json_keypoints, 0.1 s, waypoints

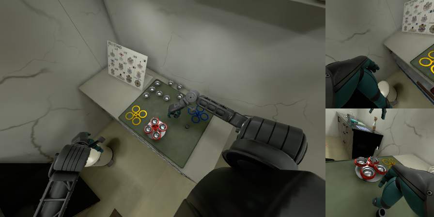R 342 -338 924, -14 18 -97, 75 66 2, 20, tips 15 23 124, 15 71 125, 6 43 74, -10 40 66. L 527 102 1107, 0 0 -100, -100 0 0, 96, tips 15 12 123, 21 -106 124, 4 -106 125, -13 -107 122. Base. Camera 201 -48 1673, 29 -35 -89, -76 -65 0
{"right": {"points": [358.2, -359.4, 1040.5, 326.9, -350.6, 923.3, 356.6, -324.4, 924.1], "thumb": [15.2, 22.7, 124.3], "index": [15.2, 71.1, 125.5], "middle": [6.3, 43.5, 74.3], "ring": [-9.8, 40.2, 66.0]}, "left": {"points": [526.6, 102.1, 1226.8, 468.6, 102.0, 1106.8, 584.6, 102.1, 1106.8], "thumb": [15.0, 12.0, 123.1], "index": [21.1, -105.6, 124.2], "middle": [4.0, -106.2, 125.3], "ring": [-12.6, -106.9, 121.5]}, "base": [0.0, 0.0, 0.000]}

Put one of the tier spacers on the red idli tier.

{"right": {"points": [365.8, -391.8, 1033.4, 333.5, -381.3, 916.7, 363.3, -355.9, 917.3], "thumb": [15.1, 22.7, 124.3], "index": [15.5, 71.3, 125.2], "middle": [6.6, 43.6, 73.0], "ring": [-9.9, 41.0, 65.9]}, "left": {"points": [526.4, 102.2, 1227.3, 468.4, 102.1, 1107.4, 584.4, 102.2, 1107.3]}, "base": [-0.6, -0.1, 0.000]}
